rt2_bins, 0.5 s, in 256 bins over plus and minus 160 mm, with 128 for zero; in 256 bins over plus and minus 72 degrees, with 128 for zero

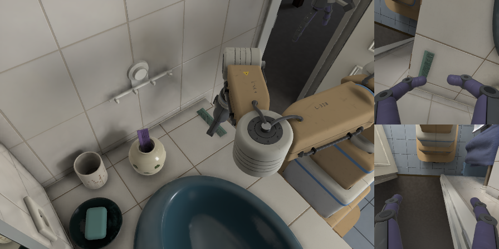R 347 17 220, 0 0 -100, 0 100 0, 126, tips 0 -74 146, 0 74 147. L 296 436 85, 18 -5 -98, -36 92 -11, 34, tips 0 26 130, 0 -25 131. Camera -34 838 823, 43 -36 -83, -60 -80 4

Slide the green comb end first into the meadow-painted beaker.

0 128 128 128 128 128 128 0 128 128 128 128 128 128 131 105 80 132 142 98 187 128 128 128 128 128 128
